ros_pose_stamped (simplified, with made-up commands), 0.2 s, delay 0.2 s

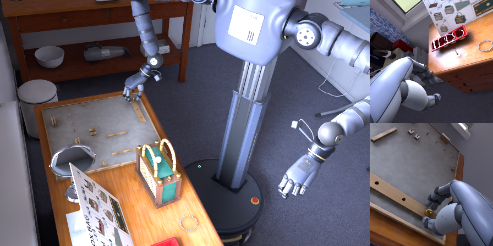R 234 -441 32, 0 0 -100, 86 -51 0, 20, tips 15 29 124, 24 64 125, 6 65 125, -10 40 66, -22 39 59. L 460 420 272, 0 0 -100, -98 17 0, 21, tips 15 -29 125, 24 -65 125, 6 -65 125, -10 -40 66, -21 -39 59. Base. Camera 1312 550 1202, -63 -40 -67, -60 79 9
right_pose: {position: {x: 0.2339, y: -0.4410, z: 0.0320}, orientation: {x: 0.869, y: 0.495, z: 0.001, w: 0.001}}
right_gripper: {position: 0.0203}
right_thumb: {thumb_x: 0.0147, thumb_y: 0.0294, thumb_z: 0.1240}
right_index: {index_x: 0.0236, index_y: 0.0644, index_z: 0.1249}
right_middle: {middle_x: 0.0062, middle_y: 0.0650, middle_z: 0.1254}
right_ring: {ring_x: -0.0099, ring_y: 0.0403, ring_z: 0.0659}
right_little: {little_x: -0.0217, little_y: 0.0392, little_z: 0.0594}
left_pose: {position: {x: 0.4605, y: 0.4200, z: 0.2723}, orientation: {x: -0.642, y: 0.766, z: -0.002, w: 0.001}}
left_gripper: {position: 0.0209}
left_thumb: {thumb_x: 0.0152, thumb_y: -0.0291, thumb_z: 0.1248}
left_index: {index_x: 0.0237, index_y: -0.0651, index_z: 0.1251}
left_middle: {middle_x: 0.0061, middle_y: -0.0649, middle_z: 0.1253}
left_ring: {ring_x: -0.0096, ring_y: -0.0402, ring_z: 0.0657}
left_little: {little_x: -0.0212, little_y: -0.0393, little_z: 0.0593}
base: {forward: 0.0000, left: 0.0000, turn_left: 0.000}

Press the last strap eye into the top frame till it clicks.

right_pose: {position: {x: 0.2341, y: -0.4410, z: 0.0320}, orientation: {x: 0.869, y: 0.495, z: 0.001, w: 0.001}}
right_gripper: {position: 0.0080}
right_thumb: {thumb_x: 0.0148, thumb_y: 0.0361, thumb_z: 0.1246}
right_index: {index_x: 0.0236, index_y: 0.0572, index_z: 0.1256}
right_middle: {middle_x: 0.0062, middle_y: 0.0579, middle_z: 0.1255}
right_ring: {ring_x: -0.0099, ring_y: 0.0404, ring_z: 0.0658}
right_little: {little_x: -0.0215, little_y: 0.0392, little_z: 0.0594}
left_pose: {position: {x: 0.4607, y: 0.4200, z: 0.2723}, orientation: {x: -0.642, y: 0.766, z: -0.002, w: 0.001}}
left_gripper: {position: 0.0212}
left_thumb: {thumb_x: 0.0151, thumb_y: -0.0292, thumb_z: 0.1248}
left_index: {index_x: 0.0237, index_y: -0.0649, index_z: 0.1251}
left_ring: {ring_x: -0.0097, ring_y: -0.0402, ring_z: 0.0653}
left_little: {little_x: -0.0210, little_y: -0.0394, little_z: 0.0593}
